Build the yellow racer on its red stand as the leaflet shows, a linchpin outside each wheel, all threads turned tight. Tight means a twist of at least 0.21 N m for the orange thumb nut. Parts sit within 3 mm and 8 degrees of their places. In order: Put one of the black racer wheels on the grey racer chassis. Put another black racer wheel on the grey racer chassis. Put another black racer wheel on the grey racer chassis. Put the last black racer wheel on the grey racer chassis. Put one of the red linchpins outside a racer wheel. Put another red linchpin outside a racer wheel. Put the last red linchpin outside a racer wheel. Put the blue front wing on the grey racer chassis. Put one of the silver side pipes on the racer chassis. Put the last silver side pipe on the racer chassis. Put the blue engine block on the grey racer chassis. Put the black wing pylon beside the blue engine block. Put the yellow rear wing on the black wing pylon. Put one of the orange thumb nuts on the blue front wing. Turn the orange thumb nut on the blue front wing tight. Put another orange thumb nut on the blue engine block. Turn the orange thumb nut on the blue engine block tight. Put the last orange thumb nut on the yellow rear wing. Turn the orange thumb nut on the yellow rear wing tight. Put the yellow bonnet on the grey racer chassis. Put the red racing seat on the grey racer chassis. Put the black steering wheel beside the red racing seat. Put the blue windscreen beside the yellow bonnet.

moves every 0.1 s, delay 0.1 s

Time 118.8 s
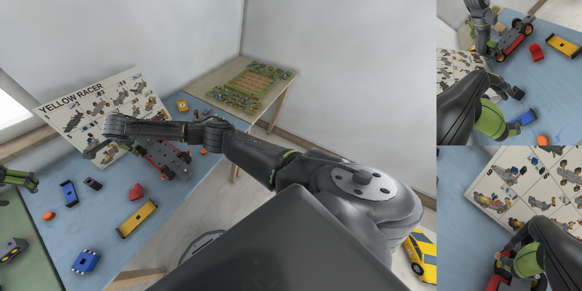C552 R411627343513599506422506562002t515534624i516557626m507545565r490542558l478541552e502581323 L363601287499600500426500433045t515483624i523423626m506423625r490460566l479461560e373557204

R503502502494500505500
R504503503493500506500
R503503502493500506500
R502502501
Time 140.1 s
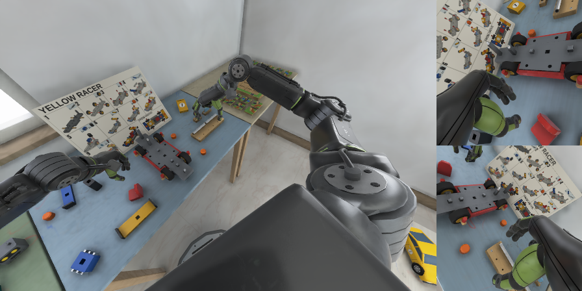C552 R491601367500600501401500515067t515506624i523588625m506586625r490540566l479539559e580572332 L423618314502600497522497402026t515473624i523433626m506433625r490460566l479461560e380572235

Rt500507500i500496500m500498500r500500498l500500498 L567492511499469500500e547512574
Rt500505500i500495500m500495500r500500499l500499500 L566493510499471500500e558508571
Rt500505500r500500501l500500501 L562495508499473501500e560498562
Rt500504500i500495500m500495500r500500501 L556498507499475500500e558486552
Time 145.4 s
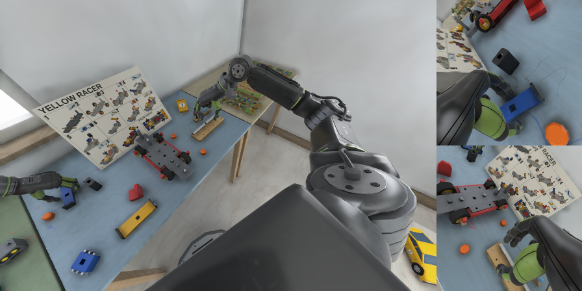C552 R491601366500600500401500515039t515520624i524573625m506574625r490540566l479539560e580572331 L353642303500600499423500436044t515483624i524424626m506424625r490460566l479461560e384573243

hold
Lt500495500i500506500m500505500
hold
Lt500495500i500506500m500505500
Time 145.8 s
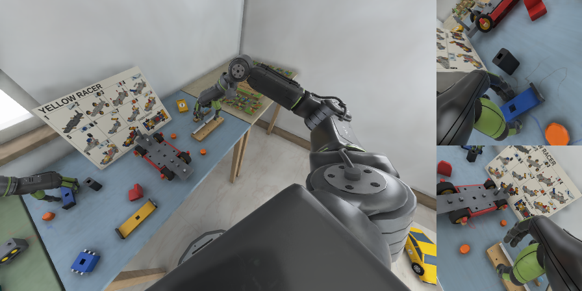C552 R491601367500600500401500515039t515520624i524573625m506574625r490540566l479539560e580572331 L353642303500600499423500436037t515479624i524427626m506427625r490460566l479461560e384573243

Lt500496500i500506500m500505500
Lt500496500m500505500
Lt501500500i500502500m500501500
Lt501490497i499506498m500504498r500500499l500499499
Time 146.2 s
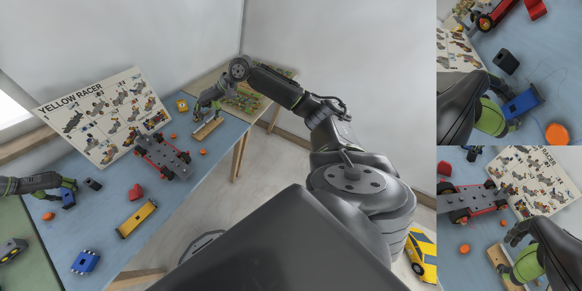C552 R491601367500600500401500515039t515520624i524573625m506574625r490540566l479539560e580572331 L353642303500600499423500436030t515476625i524431626m506431626r490460566l479461560e384573243

Lt502479494i499511497m500509496r500500497l501500497
Lt502477493i499512496m500510496l501500497
Lt502477493i499513496m500511496r500500497l501500497
Lr500500497l501500497
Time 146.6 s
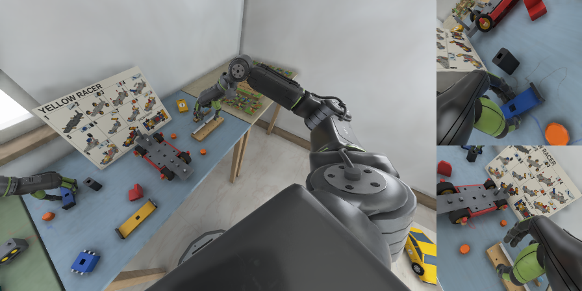C552 R491601366500600500401500515039t515520624i524573625m506574625r490540566l479539560e580572331 L353642303500600499423500436027t515474624i524433625m507432625r490460563l479461556e385574243

Lt502478494i498512497r500500497
Lt502479494i498511497m499510497r500500497l500500498
Lt502480494i498510497m499509497r500499497l500500498
Lt501482495i499509498m499508498
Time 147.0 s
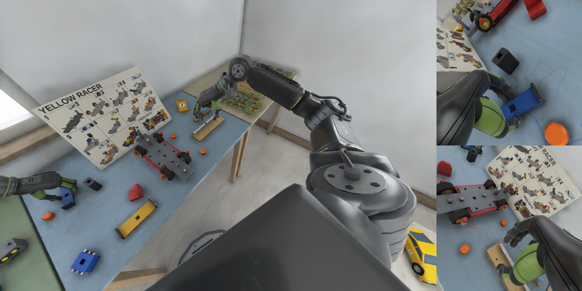C552 R491601366500600500401500515039t515520624i524573625m506574625r490540566l479539560e580572331 L353642303500600499423500436027t515474624i524433625m507433625r490460559l479461553e384574243

L502498499t501484496m499507498r500499498l500499498
Li499508498
Lt501485496r500499498
Lt502486497i499507498m500506498l500499499
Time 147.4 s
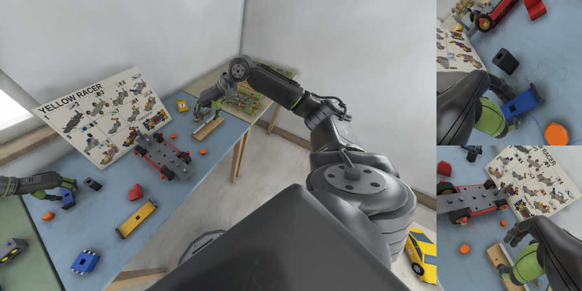C552 R491601366500600500401500515039t515520624i524573625m506574625r490540566l479539560e580572331 L353642303500600499423499436027t515474624i524432625m506432625r490459557l479460552e384573242

Lt502487497r499499499
L501497499r499498499l500499500
L501485499t501487497l500499500
L503473500500499500500
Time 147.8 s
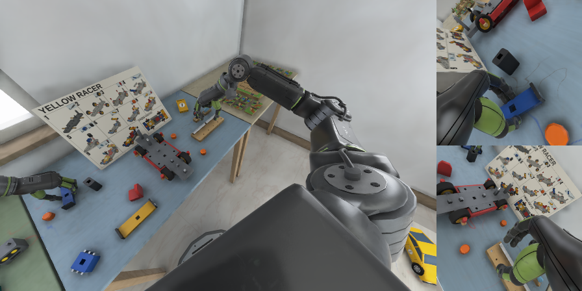C552 R491601366500600500401500515039t515520624i524573625m506574625r490540566l479539560e580572331 L353640303500600499423499436028t515475624i524432625m506432625r490457556l478458551e383572240

L509471501501496500500e484485468
L517475502501492500500
L523478502500490500500
L531481505500486500500
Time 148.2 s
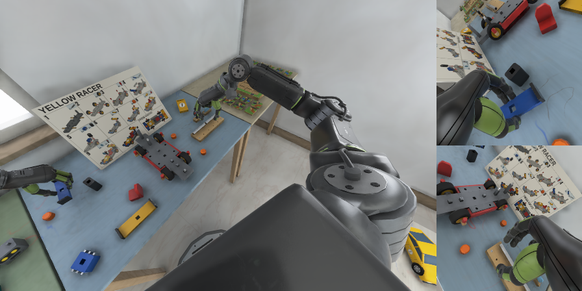C552 R492601367500600500401500515039t515520624i524573625m506574625r490540566l479539560e580572332 L360628304500600499430499428028t515475624i524432625m506432625r490457556l478458551e376566225

L540486507500482500500
L547489507501480500500e494489474
L551490508501478499500e496487481
L552491508501478499500e497486491
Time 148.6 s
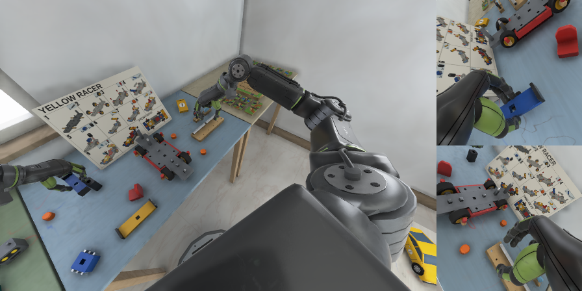C552 R491601367500600500401500515039t515520624i524573625m506574625r490540566l479539560e580572332 L379624307499600498455498411028t515475624i524433625m506432625r490457556l478458551e373562214

L550492508501478499500
L549493507500479499500
L549493507500479499500e502501514
L549493507500479499500
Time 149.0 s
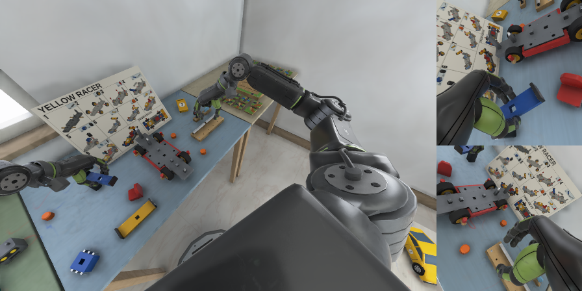C552 R491600367500600500401500515039t515520624i524573625m506574625r490540566l479539560e580572332 L401621310500600498485498401028t515475624i524433625m506432625r490457556l478458551e373558216

L549493508500478499500
L554493509500475499500
L560491510501473500500
L562491510501472500500e527510564
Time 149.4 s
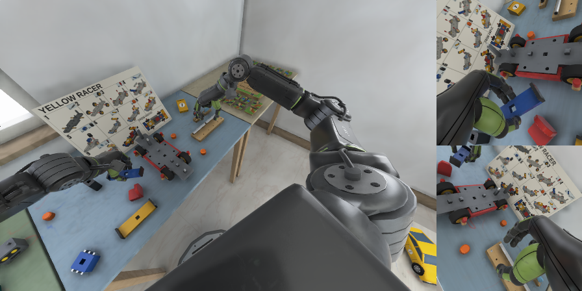C552 R491601367500600500401500515039t515520624i524573625m506574625r490540566l479539560e580572332 L425618313501600499522498402028t515475624i524433625m506432625r490457556l478458551e377563233

L562491510500472500500e538508570
L561493509499472500500e547508569
L559494508500473500500e555508563
L555496507500475500500e559505554
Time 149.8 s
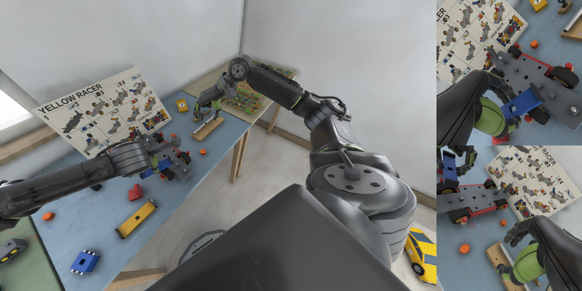C552 R491601366500600500401500515039t515520624i524573625m506574625r490540566l479539560e579572331 L451615318502600500560499420028t515475624i524433625m506432625r490457556l478458551e397566262

L550499506499478500500e557492545
L536508504500484500500e542488530
L519516502500491500500e526498515
L506514499500496499500e512505505
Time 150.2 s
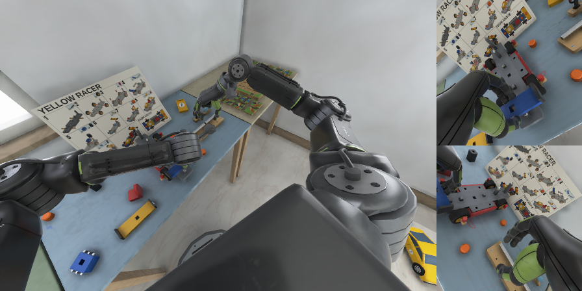C552 R491601366500600500401500515039t515520624i524573625m506574625r490540566l479539560e579572331 L467619320501600499578499437028t515475624i524433625m506432625r490457556l478458551e415564275

hold
hold
L500499499
hold
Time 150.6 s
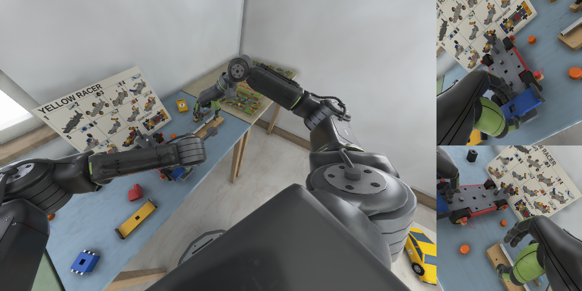C552 R491601366500600500401500515039t515520624i524573625m506574625r490540566l479539560e579572331 L467621320502600500579498438028t515475624i524433625m506432625r490457556l478458551e416565276

L501502499499500501500
L501506499
L500508498499501501500
L500508498e502510499
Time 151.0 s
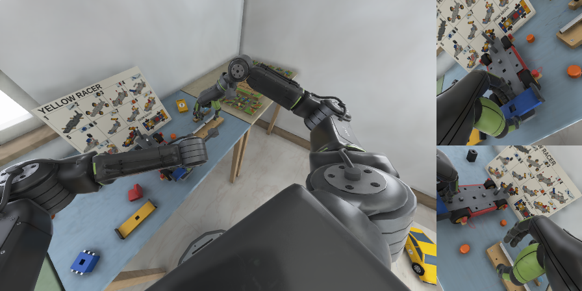C552 R491601366500600500401500515039t515520624i524573625m506574625r490540566l479539560e579572331 L468623320501600498578498438028t515475624i524433625m506432625r490457556l478458551e417566276

L500508498e502514498
L499507499e503513498
L499507499e502510498
L500507499
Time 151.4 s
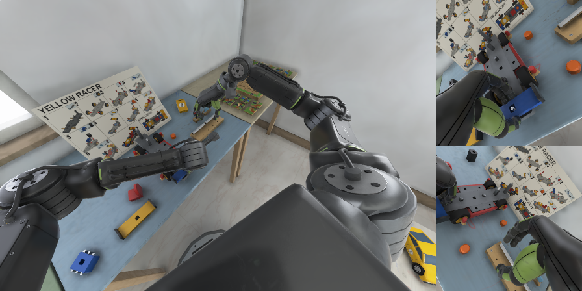C552 R491601366500600500401500515039t515520624i524573625m506574625r490540566l479539560e579572331 L468627320501600498578498438028t515475624i524433625m506432625r490457556l478458551e417572275

L500505499
hold
Lt501486497
hold
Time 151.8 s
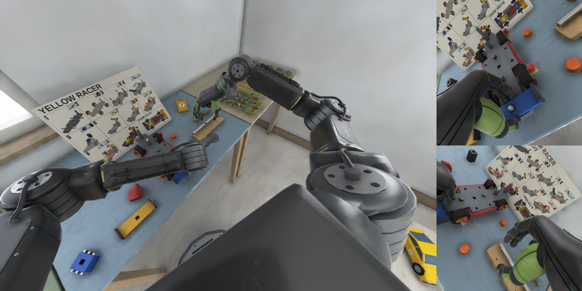C552 R491601366500600500401500515039t515520624i524573625m506574625r490540566l479539560e579572331 L468628320501600498578498438029t515476624i524432625m506431625r490457556l478458551e417572275

Lt501488497i499506499
Lt501495499i500502500m500502499
Lt500501500i500499500m500499500
Lt500503500i500497500m500497500
Lt500504500i500495500m500496500
Li500496500
Lm500498500
Li500498500
Li500498500
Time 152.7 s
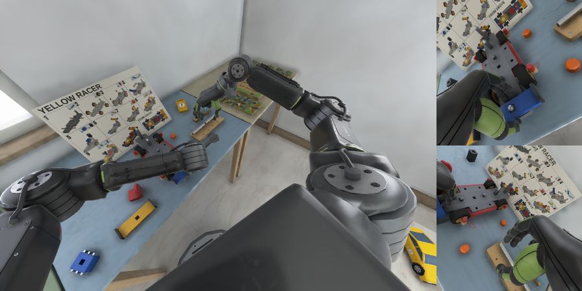C552 R491601366500600500401500515039t515520624i524573625m506574625r490540566l479539560e579572331 L468628320501600498578498438038t515480624i524427625m506427625r490457556l478458551e417572275

hold
hold
Li500498500
hold
L498500499
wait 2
R493507508500506500500t500501500i500499500m500499500 L499488498i501500501m500499500
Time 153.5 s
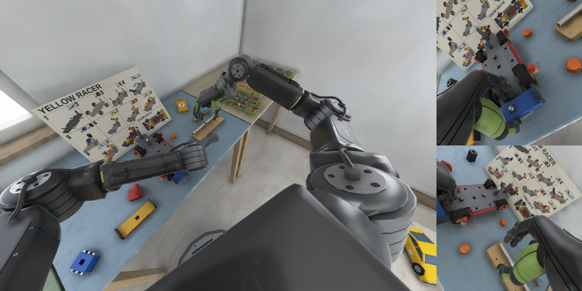C552 R491601366500600500401500515039t515520624i524573625m506574625r490540566l479539560e579572331 L467628320501600498578498437038t515480624i524427625m506428625r490457556l478458551e417572274

R486517518500513500500t500504500i500498500m500498500r500500499l500500499 L498475498500501500500
R479525527499519499500t500503500i500497500m500496500r499500500 L491468495500506500500i500501500r500501504l501502502e484469499
R475530533500523499500t500503500m500498500r500500499 L481468489500513500500l500501503e471463491
R474531533500524500500t500502500i500497500m500497500r500500501 L466473482500523500500i499500500r501503504l500502506e451471472
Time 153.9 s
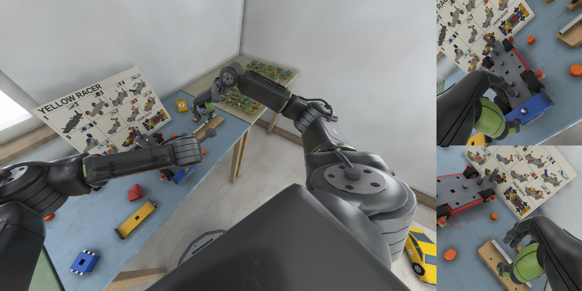C552 R483612378501600499409501541032t515523624i523571625m506571625r490540566l478539559e569577334 L463616317500600498571499430038t515480624i524427625m506427625r490458559l478460553e409562273

R477531529501522500500t500503500m500499500r501500500 L455479477500532499500r500501505l500500504e436478451
R484528520501515500500t500502500i500498500m500497500l500500501 L448483473500536499500r500501505e433478433
R491524511501508500500t500503500i500498500r500500499l501500500 L447485471500538500500r500500504l501500502
R497514504t500499500i501500500m500501500r499500500 L450486472500537500500l500500502
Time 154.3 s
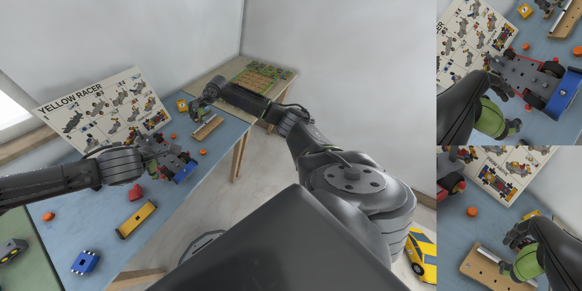C552 R476625387502600498421502561027t515526624i523568625m506568625r491540566l479539560e560582335 L442609307500600498526498403038t515480624i523427626m506427625r490460565l478460557e382552245

Rt499500500i501500500m500500501e498502500 L453487474500534500500e468485418
Ri500501500m500499500 L457488477500530500500r500500501l500501501e481486428
Ri499500500m500499500 L461489480500527499500e491492442
L463491482500526499500
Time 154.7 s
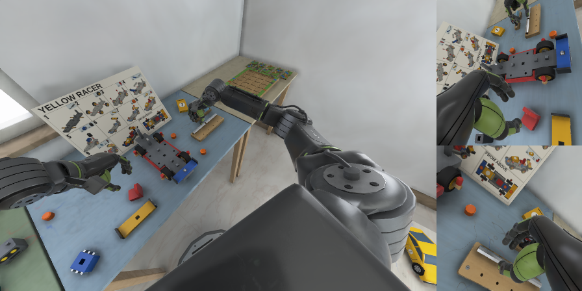C552 R476626388501600499421502561027t515526624i524568625m506568625r490540566l479539559e560583335 L423603297500600498479498402038t515480624i523427626m506427625r490460566l478461559e372547213

L464491482501525500500
L464492481500525501500
L465491481500526501500
L463492479500528500500
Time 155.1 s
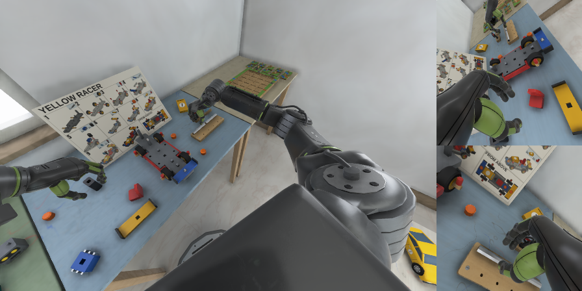C552 R476626388501600499421502561027t515526624i523568625m506568625r490540566l479539559e560583335 L407600289499600500444499417038t515480624i523427626m506427625r490460566l478461559e372548198

L459492477500531500500
L465497480500528500500
L476506486500519500500
L488509492499511500500
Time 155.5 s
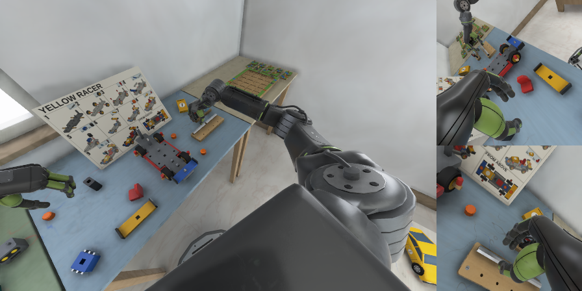C552 R476626388501600499421502561027t515526624i523568625m506568625r490540566l479539559e560583335 L392600282500600501417501444038t515480624i523427626m506427625r490460566l478461559e373550196

L497504497
hold
hold
hold
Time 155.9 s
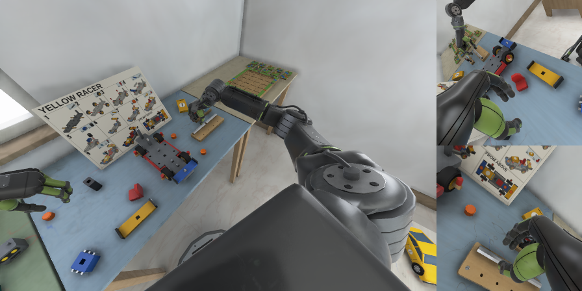C552 R476626388501600499421502561027t515526624i523568625m506568625r490540566l479539559e560583335 L391601281500600500415501447038t515480624i523427626m506427625r490460566l478461559e372551196

hold
L501499500
L502499500
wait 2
R501501500
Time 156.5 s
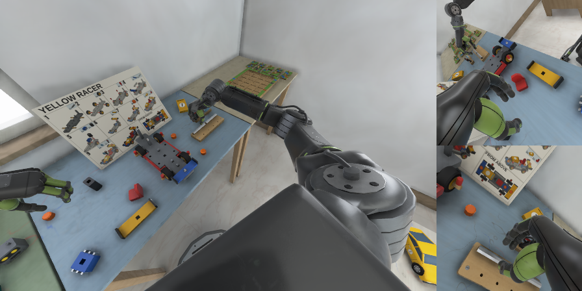C552 R476626388501600499421502561027t515526624i523568625m506568625r490540566l479539559e560583335 L391601281500600500415500447038t515480624i523427626m506427625r490460566l478461559e372551197

R501509502501501500500
R501519504
R500525504501501500500
R500525503
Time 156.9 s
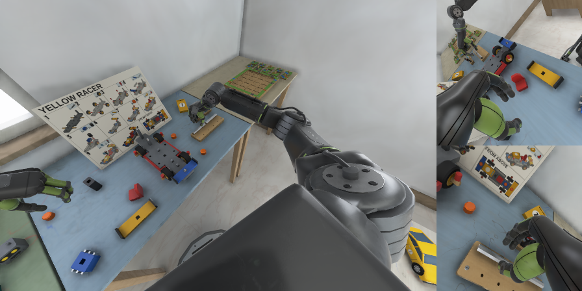C552 R476632389502600500422501562027t515526624i523568625m506568625r490540566l479539559e559586334 L391601281500600500415500447038t515480624i523427626m506427625r490460566l478461559e372551197

R500521501
R501516500
R501507500501500500500
R502503499
